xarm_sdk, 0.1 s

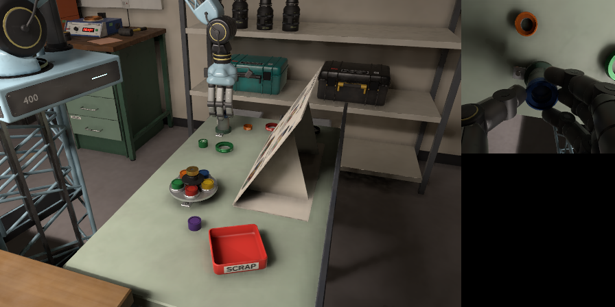R 358 506 79, 0 -1 -100, 33 -94 1, 39, tips 0 -27 175, 30 16 175, 0 35 179, -30 17 175. Camera 960 -489 553, -44 76 -49, 87 50 -1
arm.set_servo_cartesian([357.7, 505.8, 78.7, 179.7, 0.0, 19.3])
arm.set_gripper_position(216)
arm.move_thumb(0.0, -27.2, 175.4)
arm.move_index(30.3, 15.6, 175.3)
arm.move_middle(0.0, 34.8, 179.1)
arm.move_ring(-30.3, 17.0, 175.3)

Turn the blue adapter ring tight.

arm.set_servo_cartesian([360.1, 504.0, 78.4, 179.6, 0.0, -4.2])
arm.set_gripper_position(132)
arm.move_thumb(0.0, -9.2, 168.9)
arm.move_index(30.3, 15.4, 175.2)
arm.move_middle(0.0, 12.7, 173.0)
arm.move_ring(-30.3, 16.5, 175.1)
